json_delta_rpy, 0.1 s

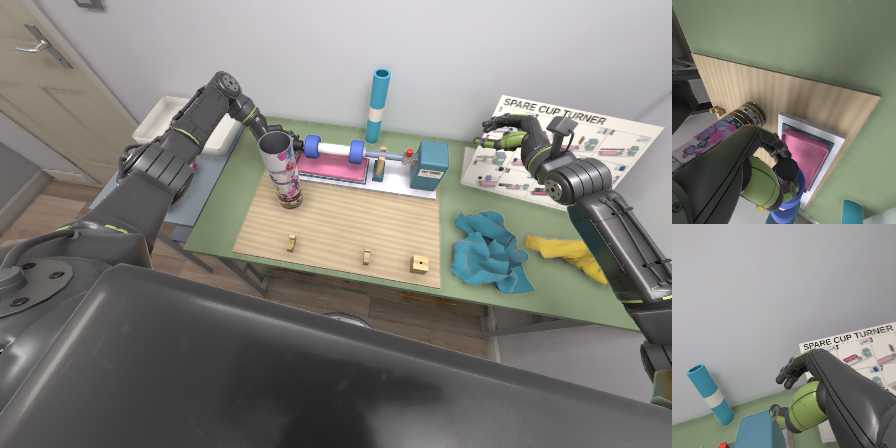R 616 -209 991, 44 71 -55, 89 -41 19, 29, tips 15 25 125, 24 68 126, 6 69 125, -10 41 66, -21 39 59. L 596 273 863, 50 -75 -43, 70 7 71, 30, tips 16 -25 124, 24 -69 125, 6 -70 125, -10 -43 56, -22 -42 51. Base. Head 14 62. Camera 87 16 1399, 46 12 -88, 25 -97 0

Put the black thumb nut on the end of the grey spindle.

{"left": {"position": {"x": 0.1, "y": -1.8, "z": -0.2}, "grip": 0.15}}
